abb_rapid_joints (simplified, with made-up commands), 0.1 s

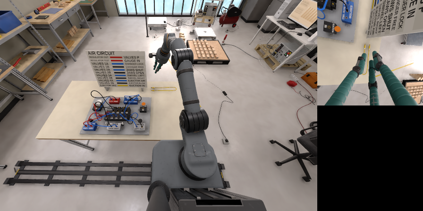R joints -3 -7 55 50 -3 70 21, 765 187 307, 23 30 -93, 55 75 38, 24. Torso joints 922. Base. Head 0 57. Camera 10 169 911, 54 0 -84, 0 -100 0
MoveAbsJ [-3.3,-7.4,54.5,50.1,-2.6,70.0,21.5], v10, fine, tool0;
g_MoveTo 24.2;
Set_torso [922.3];
Set_base [0.0,0.0,0.0];
Set_head [-0.1,57.2];

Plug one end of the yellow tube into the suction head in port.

MoveAbsJ [-1.2,-10.8,54.3,50.8,-1.1,63.8,6.5], v150, fine, tool0;
Set_base [0.0,0.2,0.0];
